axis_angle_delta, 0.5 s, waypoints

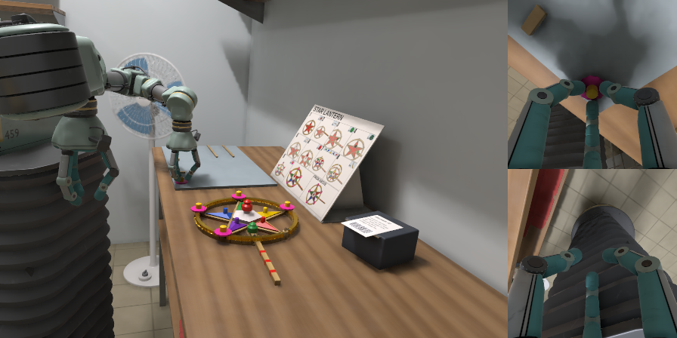R 267 -61 149, 0 0 -100, -89 -46 0, 31, tips 0 -24 147, 20 12 146, -21 12 146. L 263 448 33, 0 0 -100, 96 29 0, 23, tips 0 19 146, 17 -10 146, -17 -10 146. Base. Camera 698 -678 418, -17 95 -28, 98 19 6

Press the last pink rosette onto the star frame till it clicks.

right position: 0.0 0.0 0.0; index: 0.0 0.0 0.0; middle: 0.0 0.0 0.0
left position: -0.1 0.0 -0.2; rotation: 0.24 -0.79 0.57 0.1; gripper: 1.7; thumb: 0.0 -0.4 0.0; index: -0.3 0.2 0.0; middle: 0.3 0.1 0.0
base: 0.0 0.0 0.0
